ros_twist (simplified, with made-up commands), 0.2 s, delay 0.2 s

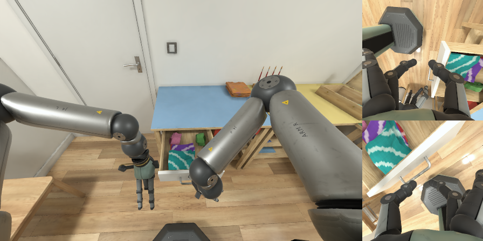R 352 -95 790, 36 -1 -93, -50 -85 -18, 25, tips 0 -22 145, 23 102 129, 0 20 147, -23 99 132. L 343 122 855, -11 -8 -99, 99 -1 -11, 24, tips 0 22 145, 23 -100 131, 0 -20 147, -23 -102 129. Base. Camera 137 -1 1408, 73 -2 -69, -3 -100 0

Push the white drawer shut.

right_twist: {linear: {x: 0.033, y: 0.034, z: -0.084}, angular: {x: -0.28, y: -0.21, z: 0.58}}
right_gripper: {position: 0.025}
right_thumb: {thumb_x: 0.000, thumb_y: 0.000, thumb_z: 0.000}
right_index: {index_x: 0.000, index_y: 0.000, index_z: 0.000}
right_middle: {middle_x: 0.000, middle_y: 0.000, middle_z: 0.000}
right_ring: {ring_x: 0.000, ring_y: 0.000, ring_z: 0.000}
left_twist: {linear: {x: 0.000, y: 0.000, z: 0.000}, angular: {x: 0.00, y: 0.00, z: 0.00}}
left_gripper: {position: 0.024}
left_thumb: {thumb_x: 0.000, thumb_y: 0.000, thumb_z: 0.000}
left_index: {index_x: 0.000, index_y: 0.000, index_z: 0.000}
left_middle: {middle_x: 0.000, middle_y: 0.000, middle_z: 0.000}
left_ring: {ring_x: 0.000, ring_y: 0.000, ring_z: 0.000}
cmd_vel: {linear: {x: 0.000, y: 0.000}, angular: {z: 0.00}}
